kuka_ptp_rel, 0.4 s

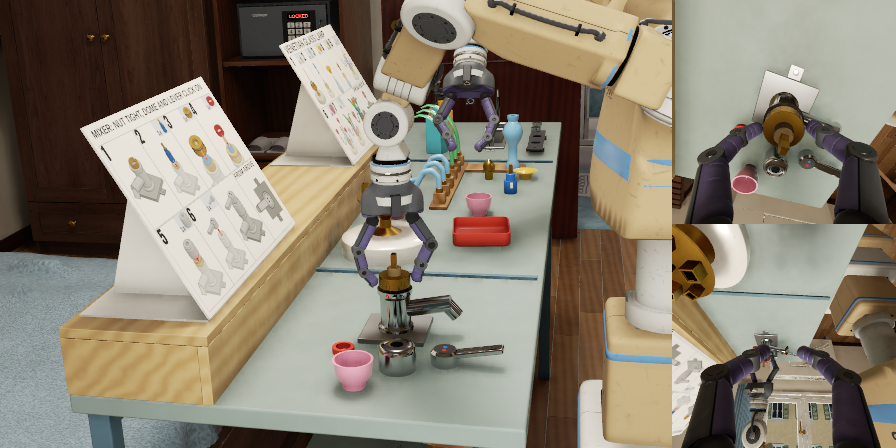R joints 128 58 -122 123 -45 30 -16, 335 -202 220, -1 57 -82, -100 0 0, 30, tips 0 -24 146, 0 23 147. L joints 115 3 -132 93 -49 22 -160, 406 126 93, 0 0 -100, -93 -36 0, 50, tips 0 34 146, 0 -33 146. Torso joints 540. Base. Camera 153 1409 589, 24 -92 -30, -97 -24 -5

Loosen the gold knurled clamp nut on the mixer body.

R: GRIP(31.0)
L: PTP_REL {A1 -0.81, A2 0.38, A3 1.28, A4 -0.55, A5 -1.67, A6 -0.33, A7 6.70}
L: GRIP(41.3)
L: SET_thumb({thumb_x 0.0, thumb_y -3.8, thumb_z 0.0})
L: SET_index({index_x 0.0, index_y 4.6, index_z 0.0})
